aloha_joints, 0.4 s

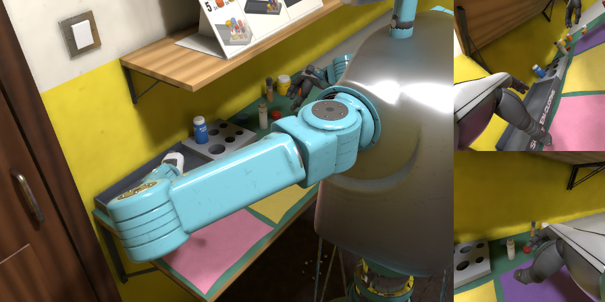R joints 21 48 -42 141 -1 -91 117, 433 -212 140, 46 38 -80, 67 -74 3, 56, tips 15 11 124, 21 82 126, 4 82 125. L joints 97 75 -124 117 17 -3 59, 459 244 117, 27 -26 -93, -68 63 -37, 96, tips 15 12 123, 21 -106 124, 4 -106 125. Torso joints 337. Base. Camera -217 738 813, 57 -57 -60, -75 -66 -9
[1.700, 1.301, -2.172, 2.037, 0.289, -0.056, 1.034, 1.00, 0.015, 0.012, 0.123, 0.021, -0.106, 0.124, 0.004, -0.106, 0.125, 0.364, 0.845, -0.736, 2.466, -0.019, -1.585, 2.035, 0.58, 0.015, 0.011, 0.124, 0.021, 0.082, 0.126, 0.004, 0.082, 0.125, 0.337, 0.000, 0.000, 0.000]

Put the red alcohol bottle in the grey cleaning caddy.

[1.702, 1.301, -2.173, 2.040, 0.289, -0.059, 1.034, 1.00, 0.015, 0.012, 0.123, 0.021, -0.106, 0.124, 0.004, -0.106, 0.125, 0.260, 1.001, -0.651, 2.511, 0.032, -1.472, 2.089, 0.58, 0.015, 0.011, 0.124, 0.021, 0.082, 0.126, 0.004, 0.082, 0.125, 0.337, 0.000, 0.000, 0.000]
